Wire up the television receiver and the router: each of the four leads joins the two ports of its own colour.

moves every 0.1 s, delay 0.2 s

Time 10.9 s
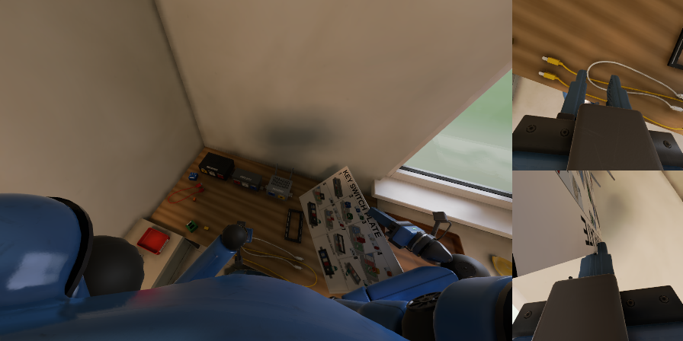C554 R600640311463541584413453485002e554654239 L485692310506594534599500484030e425649235

R548503488500510501500
R548502487500510501500
R548501485500509501500
R548501485500508501500
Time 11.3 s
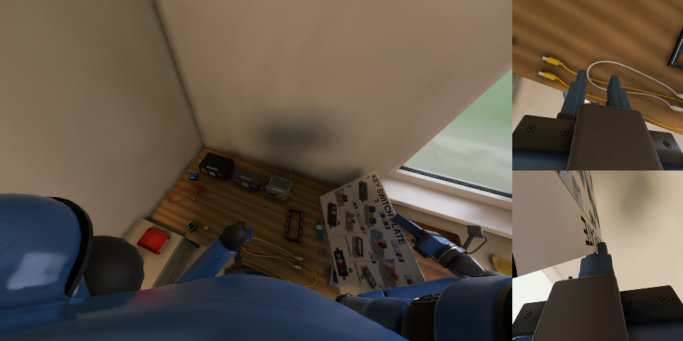C554 R621641306476540588413451498002e564653241 L485692310506594534599500484030e425649235

R547501484499508501500
R546500483499507501500
R546499483499507500500
R545499482499506500500
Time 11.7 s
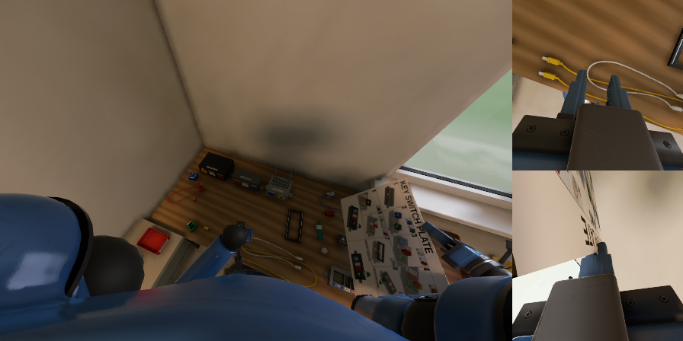C554 R645642298487541590414451510002e579650240 L485692310506594534599500484030e424649235

R545499481499506501500
R545498482498506501500
R545498482498506501500
R544499482499506501500
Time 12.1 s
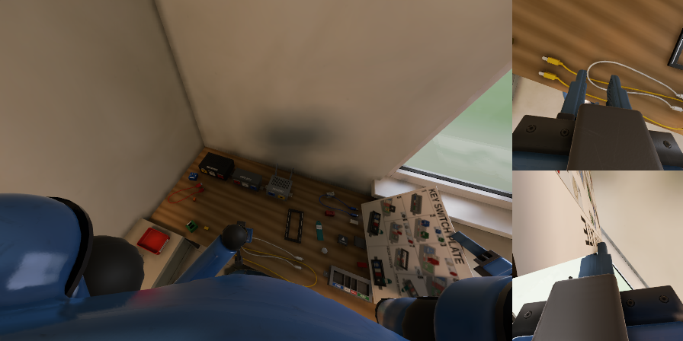C554 R663642291494542590415451518002e590646239 L485692310506594534599500484030e424649235

R541500482499506501500
R538500483499505501500
R535501485499505501500
R531503487499504501500
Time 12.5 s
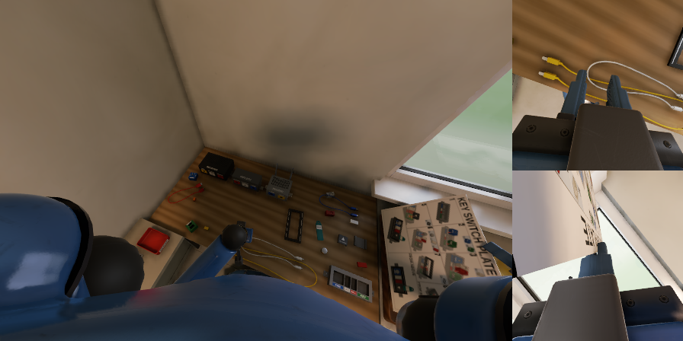C554 R682642282501544590417451526002e603639236 L485692310506594534599500484030e424649235

R526506488499504501500
R521508490
R513511493499502500500
R507511495
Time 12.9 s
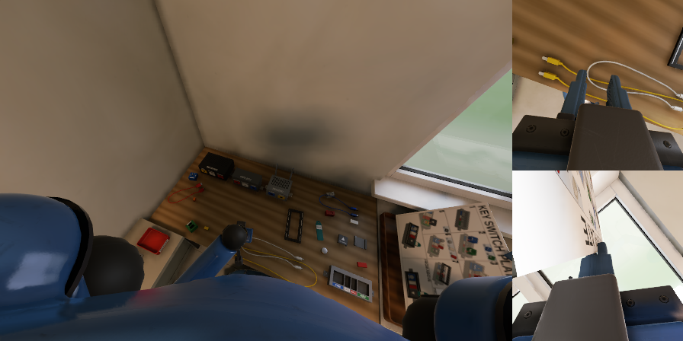C554 R696645276506545589419450531002e614631233 L485692310506594534599500484030e424649235

R502507497
hold
hold
R499498500501500501500
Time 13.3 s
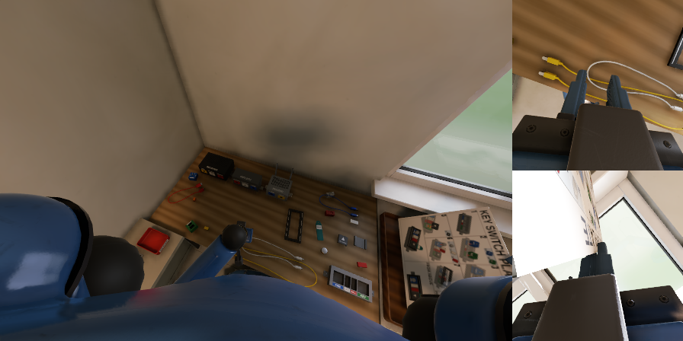C554 R698649275507546588419451532002e615630232 L485692310505594534599500484030e424649235

hold
hold
hold
hold
hold
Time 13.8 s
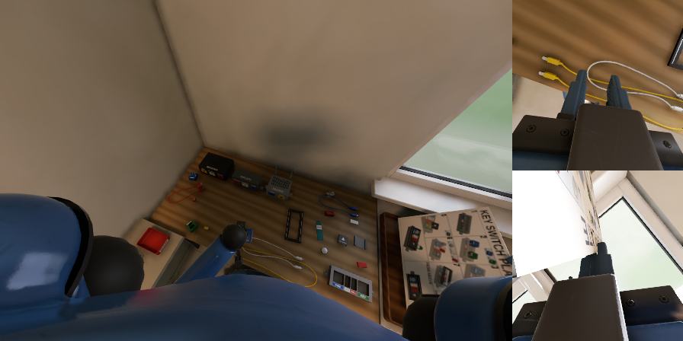C554 R698648275507546589419450532002e615630232 L485692310505594534599500484030e424649235

R499498500
hold
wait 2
R499505499
R499512499
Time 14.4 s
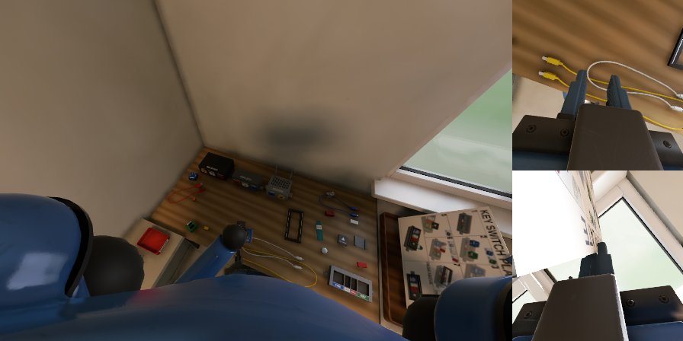C554 R698648275507546589419451532002e615630232 L485692310505594534599500484030e424649235

R500518500
R500522500
R499524500
R499523499
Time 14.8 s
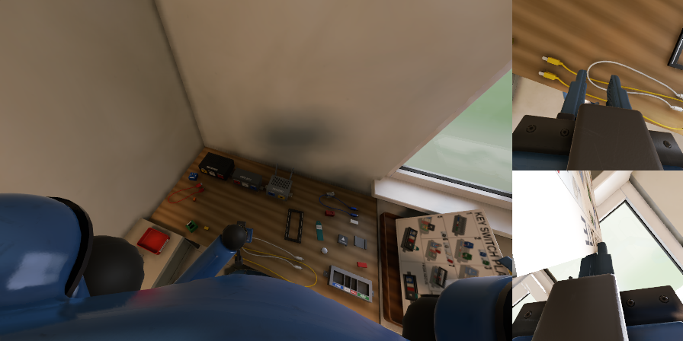C554 R698655275507546589419451532002e614630232 L485692310505594534599500484030e425649235

R499519499
R499513500
R500506500
R500501500
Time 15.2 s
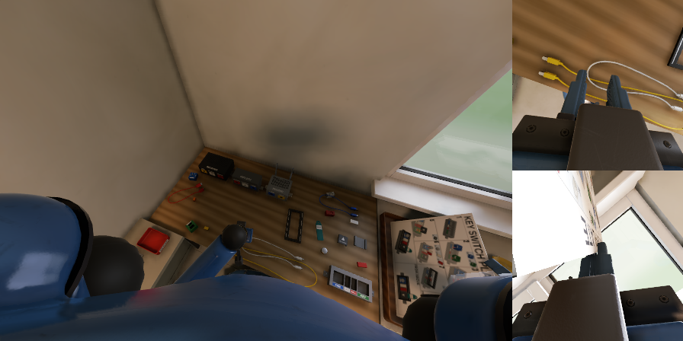C554 R698665275507546589419450532002e614630232 L485692310505594534599500484030e424649235

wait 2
R499501500500500500540
R499501500500500500540
R499501500500500500540
R499500500500500500540
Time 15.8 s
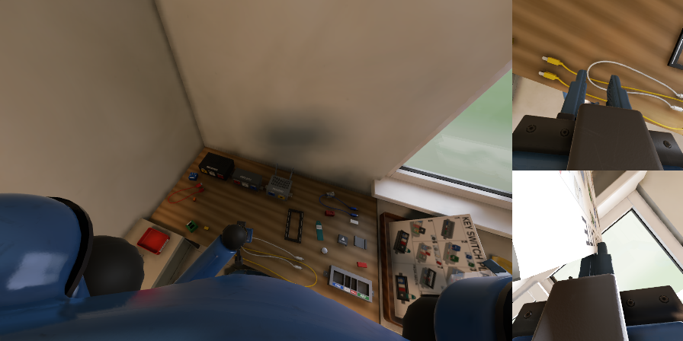C554 R698665275507546589419450532002e615629232 L485692310505594534599500484030e425649235

R500500500500500500540
R501499500500500500526
hold
hold
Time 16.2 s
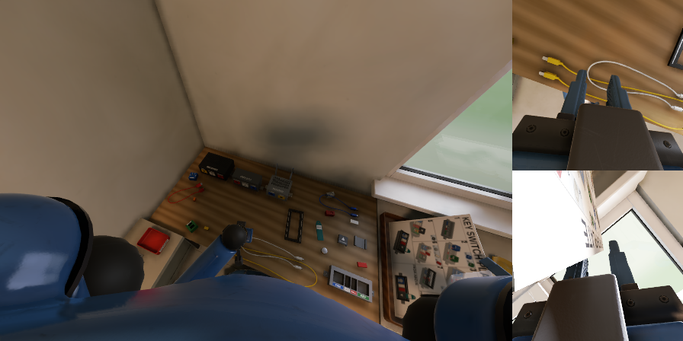C554 R698666275507546589420450532038e615630232 L485692310506594534599500484030e425649235

hold
hold
R501494495 L507493507503503494500
R503487490 L515486515506506488497
R505481484 L521480522507507482500
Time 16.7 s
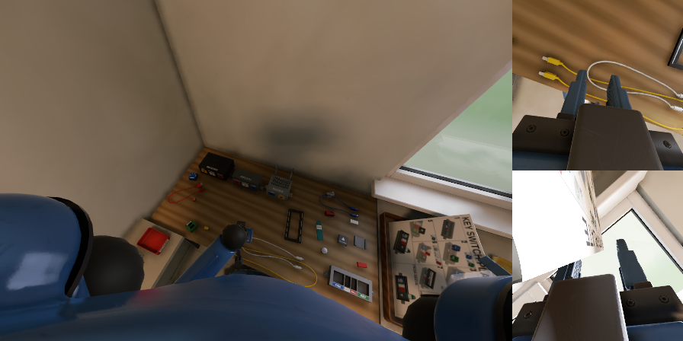C554 R698665274507546589420450532050e615629231 L486691311510593535598497482030e425648234

R506478481 L526475527508508477500
R507476480 L530471531508507473500
R506476481500500499497 L532469534508506471500
R501482490497499493500 L529471532506505473500
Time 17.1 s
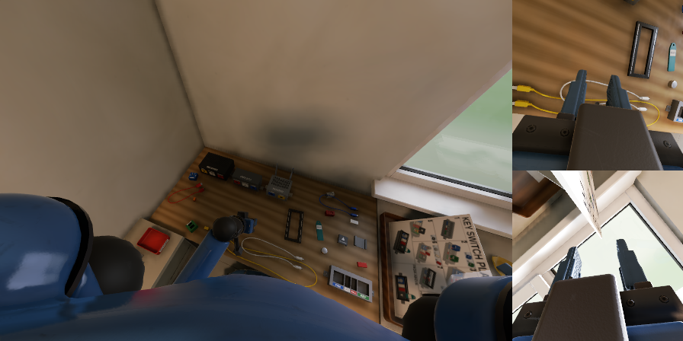C554 R701657267507546589420450532050e617627229 L495682321538583541592472471027e429648231

R494490502494497487500 L524475528503504476500
R485500518490495480500 L518481523502502481500
R478508531485493473500 L513486517501501486500
R474513538482491471493 L507493508500501493500
